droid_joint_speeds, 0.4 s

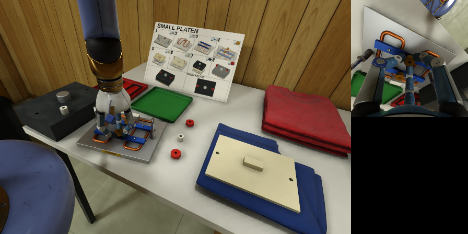R joints 20 38 28 128 -47 24 -50, 413 34 50, 1 0 -100, -12 99 0, 19, tips 0 -17 147, 15 8 146, -15 9 146. Torso joints 579. Camera 109 -271 416, 74 30 -60, 42 -90 7

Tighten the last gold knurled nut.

[-0.44, -0.10, -0.50, -0.01, 0.71, -0.15, 1.56, 0.97, 0.000, 0.000, 0.000, 0.000, 0.000, 0.000, 0.000, 0.000, 0.000, 0.000]
